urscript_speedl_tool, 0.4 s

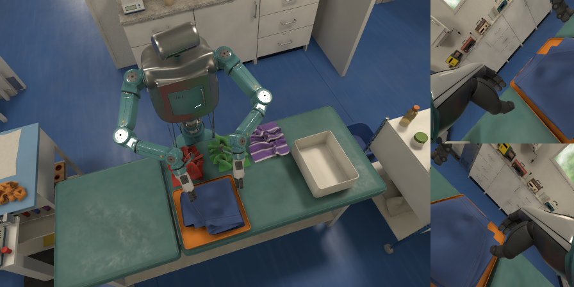R -212 1357 586, 4 100 -9, 37 -10 -92, 42, tips 15 18 124, 21 75 125, 4 75 125. L 22 1356 646, 1 100 -9, -10 9 99, 41, tips 15 -19 124, 21 -75 125, 4 -75 125. Base. Camera 2253, -6 84 54, 100 7 0

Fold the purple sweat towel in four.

speedl(in_tool([0.123, -0.126, 0.059, 0.07, -0.03, 0.56]), a=5) # right
rq_move(123) # right
set_thumb([0.000, 0.000, 0.000]) # right
set_index([0.000, 0.000, 0.000]) # right
set_middle([0.000, 0.000, 0.000]) # right
speedl(in_tool([-0.019, 0.032, 0.068, -0.07, 0.01, 0.42]), a=5) # left
rq_move(111) # left
set_thumb([0.000, 0.003, 0.000]) # left
set_index([0.000, -0.004, 0.000]) # left
set_middle([0.000, -0.003, 0.000]) # left
set_base([0.000, 0.000, 0.000])
